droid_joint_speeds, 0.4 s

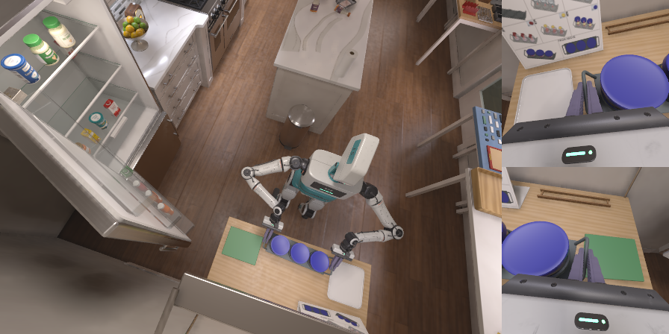R joints 63 59 -73 126 -147 74 -111, 541 -232 224, 71 1 -70, 1 -100 0, 9. L joints 57 57 -66 126 32 -76 67, 542 231 223, 71 0 -70, 0 -100 0, 9. Torso joints 378. Base. Camera 694 -402 1704, -38 -7 -92, -36 93 8

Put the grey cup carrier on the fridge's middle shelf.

[0.00, 0.00, 0.00, 0.01, 0.00, 0.00, 0.00, 1.00, 0.00, -0.01, 0.00, -0.01, 0.00, 0.00, 0.00, 1.00, 0.000, -0.050, 0.002, -0.269]
